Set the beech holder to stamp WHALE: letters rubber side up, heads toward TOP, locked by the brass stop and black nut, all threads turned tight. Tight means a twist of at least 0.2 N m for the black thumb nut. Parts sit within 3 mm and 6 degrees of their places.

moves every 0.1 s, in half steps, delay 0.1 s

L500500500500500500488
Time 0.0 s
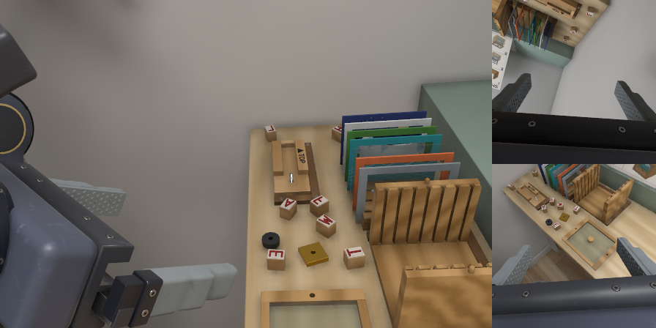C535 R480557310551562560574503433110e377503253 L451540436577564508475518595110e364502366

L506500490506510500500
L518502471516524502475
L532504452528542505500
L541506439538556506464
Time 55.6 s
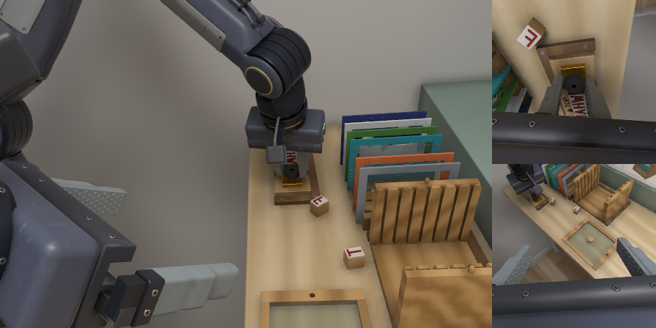C535 R480557310551562560574503433110e377503253 L509614405508595530403500526035e448513420

L499496502
L499484502
L497472501499494497464
L498480499492456486500
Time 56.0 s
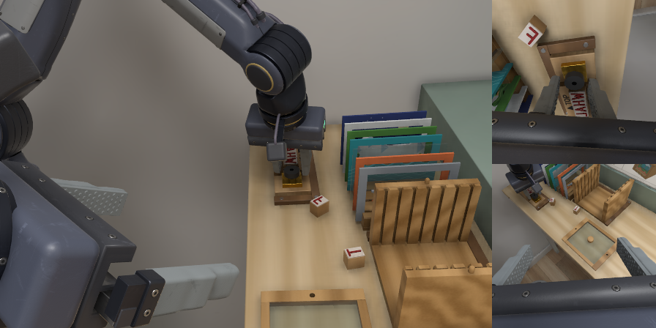C535 R480557310551562560574503433110e377503253 L509611406508595530403501524036e447512420

L498492499488416476500
L498500499482402476500
L498500499479396477500
L499500502478394480500
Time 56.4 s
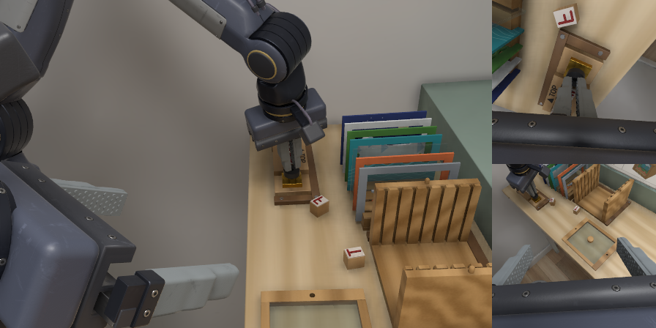C535 R480557310551562560574503433110e377503253 L509610405507597524408516465000e445510418

L497500501476394484500
L497502501477394489500
L498502499477392493500
L498500499480394496500
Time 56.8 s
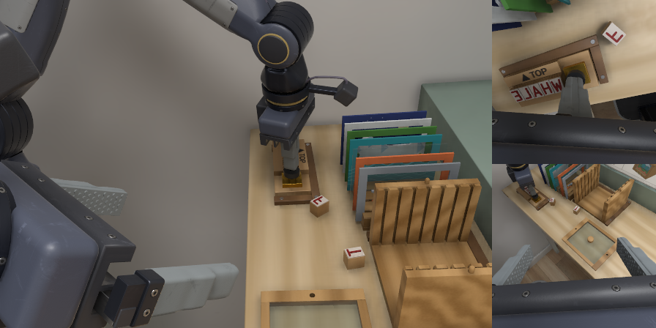C535 R480557310551562560574503433110e377503253 L509611405502600509475510404000e444509418

L498500499484392498500e499502502
L498500499488394497500
L497500501492394499500
L498498499496392499500
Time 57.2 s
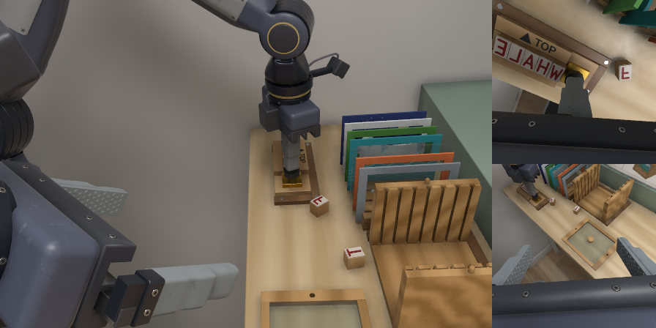C535 R480557310551562559574503433110e377503253 L509611405500600501546501411000e444510418

L500498500500394500500
L498500499500392500500
L498500499500392500500
L497498501500392500500
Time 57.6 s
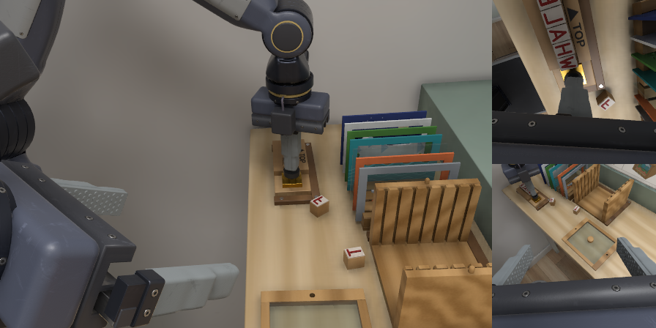C535 R480557310551562559574503433110e377503253 L509611405500600500596500473000e445508412

L498498499500392500500
L498498499500392500500
L497498501501392498500
L497500501501394498500
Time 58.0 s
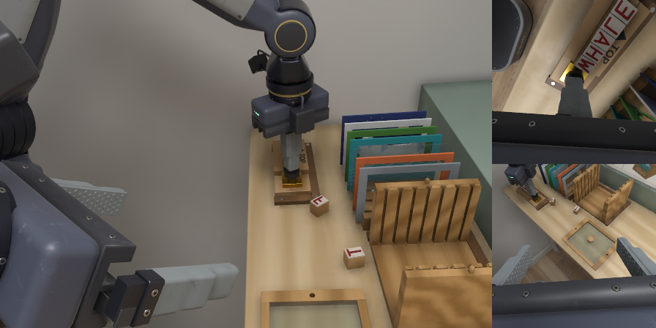C535 R480557310551562559574503433110e377503253 L509611405500600500585500553000e445507405

L498500499500394500500e504500474
L500498500500392500500
L497500501500398500500e509502443
L498508499500438500500e511506444
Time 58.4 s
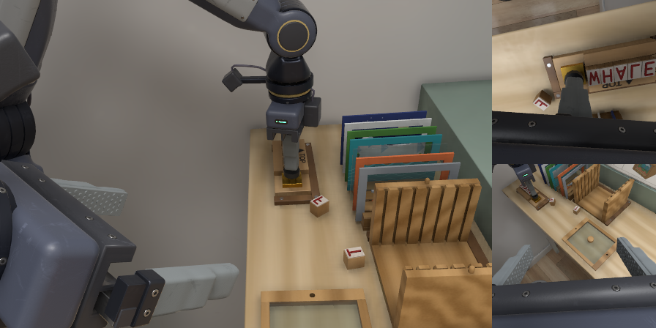C535 R480557310551562559574503433110e377503253 L509611405500600500520500598000e446506399

L498514499e511508472
L497512503e507506492
Le505502498
hold
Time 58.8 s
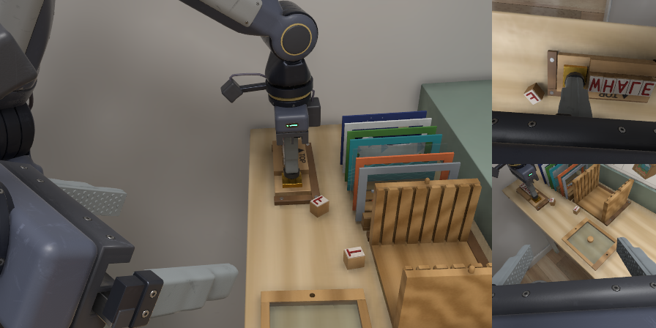C535 R480557310551562560574503433110e377503253 L509612405500600500502500600000e448507391

hold
L497508501500550500500
L497508501500600500500
L497508501500620500500
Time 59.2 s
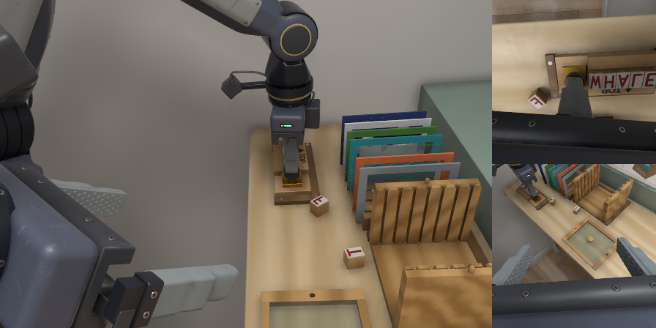C535 R480557310551562560574503433110e377503253 L509612405500600500527500596000e448507392

L499508502500620500500
L499508502500620500500
L499508502500620500500
L499508502498622499500
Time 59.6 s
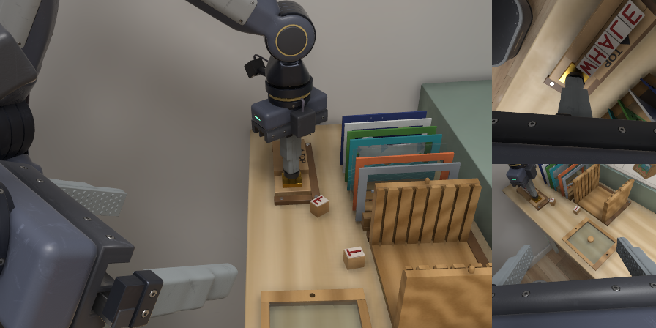C535 R480557310551562560574503433110e377503253 L509612405500600500592500540000e446507401

L499508502498622499500
L500508500500622500500
L500508500501620498500
L500508500500622500500
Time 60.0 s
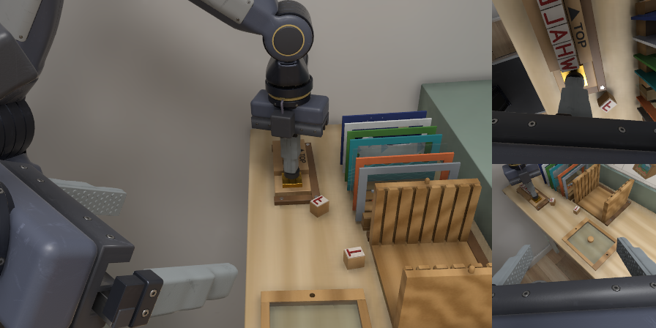C535 R480557310551562560574503433110e377503253 L509612405500600500588500453000e446507408

L500508500500620500500
L498508499498618499500
L498508499500618500500
L498508499500620500500
